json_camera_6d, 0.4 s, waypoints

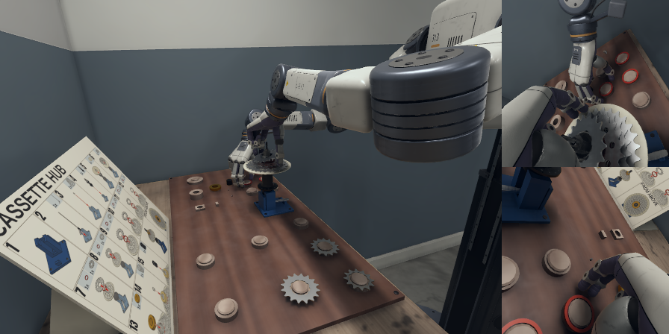R -18 48 927, 4 94 33, -53 30 -79, 54, tips 15 12 124, 24 81 126, 7 82 126, -10 40 66, -22 39 60. L 48 -30 715, 1 93 36, 49 31 -82, 92, tips 15 7 124, 24 -100 125, 6 -101 125, -10 -40 66, -21 -39 59. Base. Camera 1210, -5 -94 -34
{"right": {"position": [-0.018, 0.048, 0.927], "rotation": [0.848, 0.143, -0.511, -0.529, 0.299, -0.794], "gripper": 0.054, "thumb": [0.015, 0.012, 0.124], "index": [0.024, 0.081, 0.126], "middle": [0.007, 0.082, 0.126], "ring": [-0.010, 0.040, 0.066], "little": [-0.022, 0.039, 0.060]}, "left": {"position": [0.048, -0.030, 0.715], "rotation": [0.872, -0.184, 0.453, 0.489, 0.311, -0.815], "gripper": 0.092, "thumb": [0.015, 0.007, 0.124], "index": [0.024, -0.100, 0.125], "middle": [0.006, -0.101, 0.125], "ring": [-0.010, -0.040, 0.066], "little": [-0.021, -0.039, 0.059]}, "base": [0.000, 0.000, 0.000]}

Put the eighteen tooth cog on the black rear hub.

{"right": {"position": [-0.018, 0.048, 0.927], "rotation": [0.848, 0.143, -0.511, -0.529, 0.299, -0.794], "gripper": 0.054, "thumb": [0.014, 0.013, 0.124], "index": [0.024, 0.081, 0.126], "middle": [0.007, 0.083, 0.126], "ring": [-0.010, 0.040, 0.066], "little": [-0.021, 0.039, 0.060]}, "left": {"position": [0.047, -0.035, 0.712], "rotation": [0.905, -0.242, 0.349, 0.414, 0.317, -0.853], "gripper": 0.092, "thumb": [0.015, 0.007, 0.124], "index": [0.024, -0.100, 0.125], "middle": [0.006, -0.101, 0.125], "ring": [-0.010, -0.040, 0.065], "little": [-0.021, -0.039, 0.059]}, "base": [0.000, 0.000, 0.000]}
